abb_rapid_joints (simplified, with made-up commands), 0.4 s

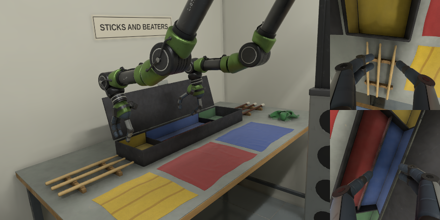R joints -1 24 64 -4 -101 -31, 642 -181 955, 37 28 -89, 77 44 46, 56, tips 0 -36 145, 12 38 146, -12 38 146. L joints 4 31 52 -1 -114 -4, 610 255 945, 16 -2 -99, -99 -1 -16, 48, tips 0 33 146, 12 -32 147, -12 -32 147. Torso joints 816. Base. Camera -289 822 1295, 72 -65 -24, -68 -73 -8
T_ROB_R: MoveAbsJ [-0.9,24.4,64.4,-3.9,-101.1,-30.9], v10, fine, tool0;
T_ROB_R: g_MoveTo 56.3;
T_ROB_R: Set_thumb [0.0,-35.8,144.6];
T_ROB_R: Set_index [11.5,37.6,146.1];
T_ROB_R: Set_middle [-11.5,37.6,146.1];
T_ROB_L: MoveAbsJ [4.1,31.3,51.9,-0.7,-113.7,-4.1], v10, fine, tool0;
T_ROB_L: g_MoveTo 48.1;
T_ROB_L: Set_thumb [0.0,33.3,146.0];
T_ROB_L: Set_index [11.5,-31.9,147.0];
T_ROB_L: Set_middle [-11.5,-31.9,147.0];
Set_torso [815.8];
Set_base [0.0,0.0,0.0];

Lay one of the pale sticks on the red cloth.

T_ROB_R: MoveAbsJ [-1.2,19.0,73.4,-5.2,-93.8,-46.0], v100, fine, tool0;
T_ROB_R: g_MoveTo 70.3;
T_ROB_R: Set_thumb [0.0,-44.4,145.2];
T_ROB_R: Set_index [11.5,43.1,146.4];
T_ROB_R: Set_middle [-11.5,43.1,146.4];
T_ROB_L: MoveAbsJ [6.3,28.7,56.7,-1.1,-111.8,-6.6], v50, fine, tool0;
T_ROB_L: g_MoveTo 24.8;
T_ROB_L: Set_thumb [0.0,23.2,144.8];
T_ROB_L: Set_index [11.5,-23.2,145.8];
T_ROB_L: Set_middle [-11.5,-23.2,145.8];
Set_base [-0.1,0.0,0.0];
